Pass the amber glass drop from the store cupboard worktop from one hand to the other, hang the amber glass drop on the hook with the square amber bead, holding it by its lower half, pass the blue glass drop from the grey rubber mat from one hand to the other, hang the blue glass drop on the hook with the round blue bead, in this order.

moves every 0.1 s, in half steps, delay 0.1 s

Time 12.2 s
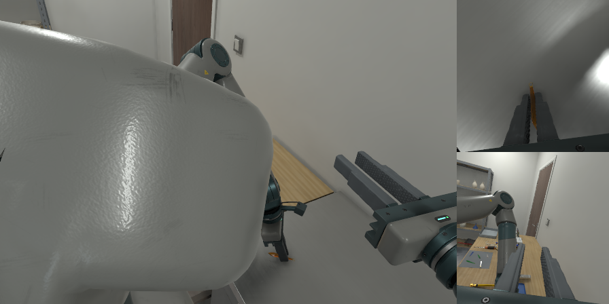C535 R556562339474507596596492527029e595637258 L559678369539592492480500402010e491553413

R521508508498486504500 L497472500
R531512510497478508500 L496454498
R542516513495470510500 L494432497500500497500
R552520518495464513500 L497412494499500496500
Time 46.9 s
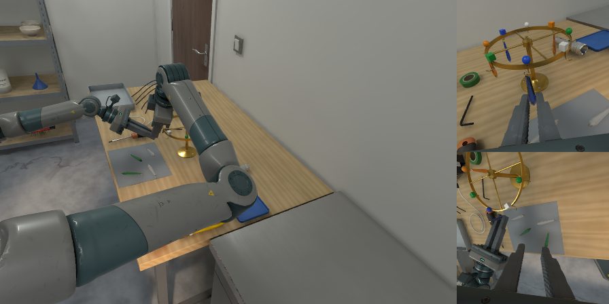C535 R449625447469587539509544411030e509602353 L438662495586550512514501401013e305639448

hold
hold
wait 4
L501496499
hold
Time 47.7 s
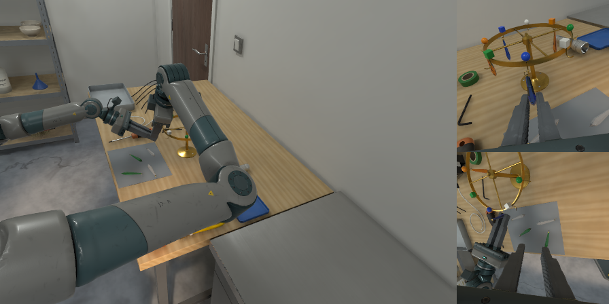C535 R449625447469586539509544411030e509602353 L439663495586550513514501401013e306640448

hold
hold
L504504499
L509512498
L514516498
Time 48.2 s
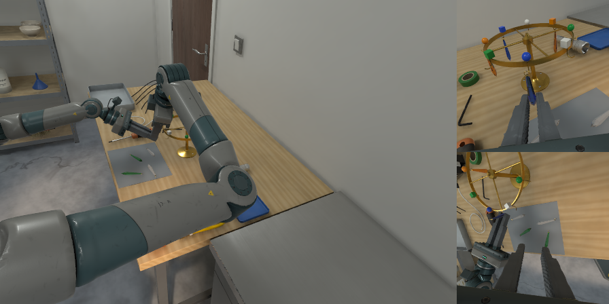C535 R449625447469586539509544411030e509602353 L439663495586550513514501401013e306640448

L516514499
L516510499
L513508499
R499498496 L511506498
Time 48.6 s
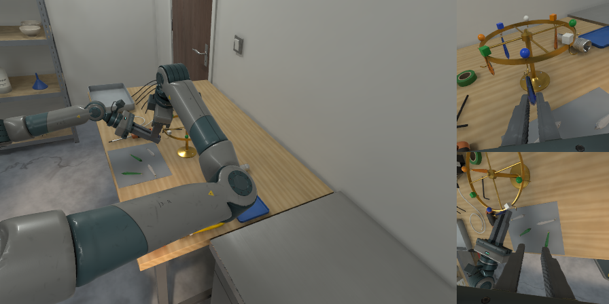C535 R449625447469586539509544411030e509602353 L442667496586550513514501401013e309642448

L511506498
L511506498
L510506499
L509504498
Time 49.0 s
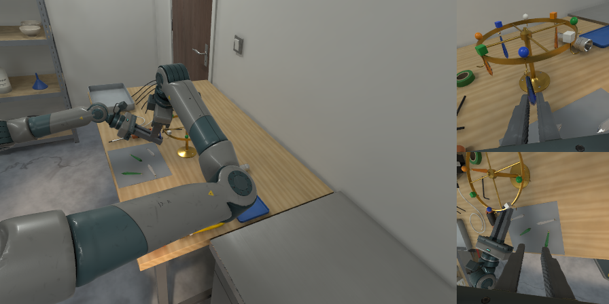C535 R449625447469586539509544411030e509602353 L444668496586550513514501401013e311643447

L507502499
hold
hold
hold
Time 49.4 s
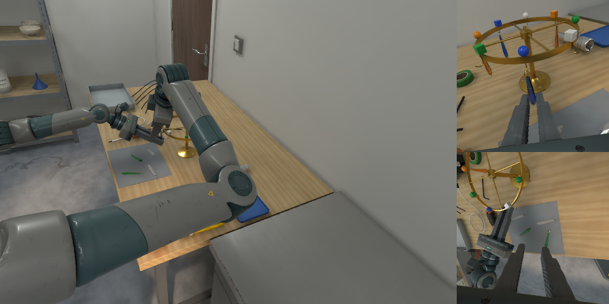C535 R449625447469586539509544411030e509602353 L445669496586550513514501401013e312644447

L500496497499500501517
hold
hold
hold
hold
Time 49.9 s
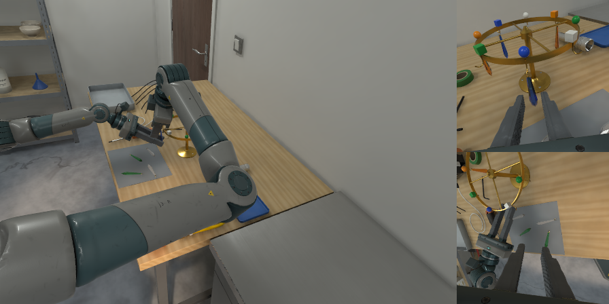C535 R449625447469586539509544411030e509602353 L445669496585551512514501401030e313644448

L493494495
L487490495
L473478492
L462464491
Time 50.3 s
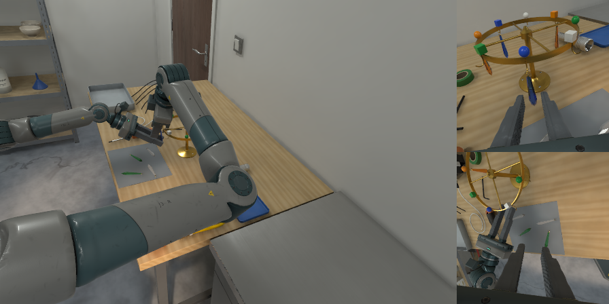C535 R449625447469586539509544411030e509602353 L444668496585551512514501401030e312643448

L454442491
L450422489
L450402489
L450390489
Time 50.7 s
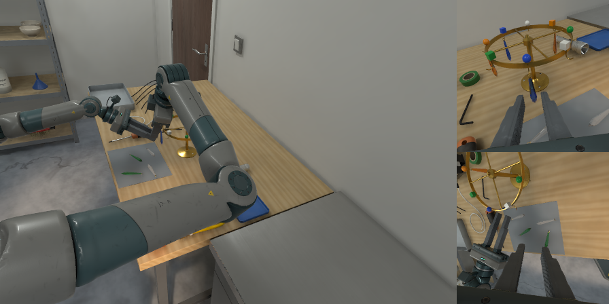C535 R449625447469586539509544411030e509602353 L437660495585551513514501401030e304638448

L451384491
L452384489
L454388491
L458396490
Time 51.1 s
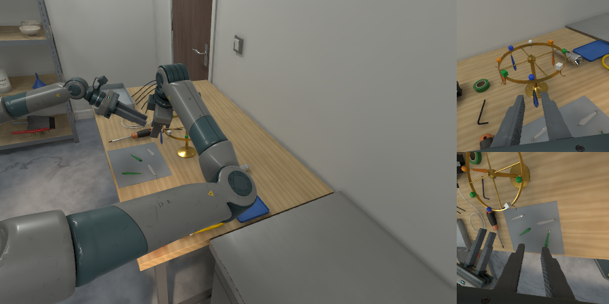C535 R449625447469586539509544411030e509602353 L429641493585551513514501401030e296628451

L468418491
L476442492
hold
L494486497
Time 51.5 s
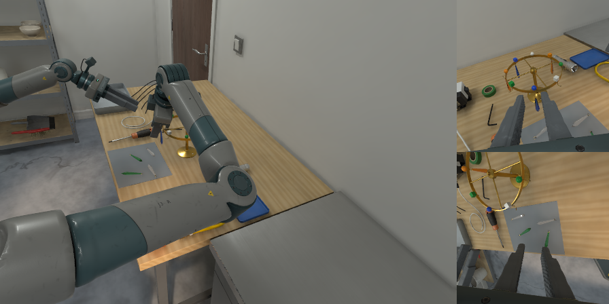C535 R449625447469586539509544411030e509602353 L422626492585551513514501401030e290619453

hold
L500496497
hold
hold
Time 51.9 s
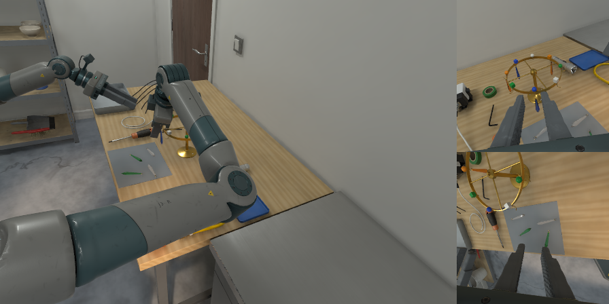C535 R449625447469586539509544411030e509602353 L422625492585551512514501401030e290619453

hold
hold
hold
hold
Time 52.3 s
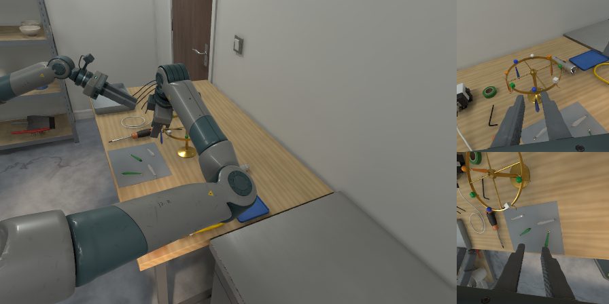C535 R449625447469586539509544411030e509602353 L422625492585551512514501401030e290619453

hold
hold
hold
hold
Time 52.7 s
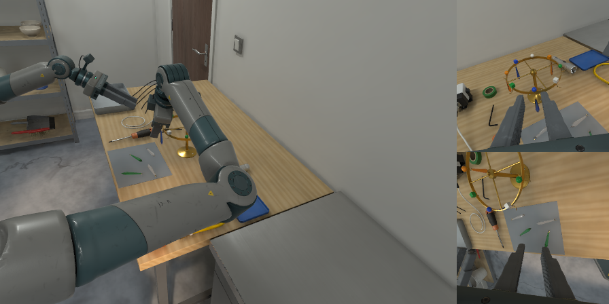C535 R449625447469586539509544411030e509602353 L422625492585551512514501401030e290619453

done
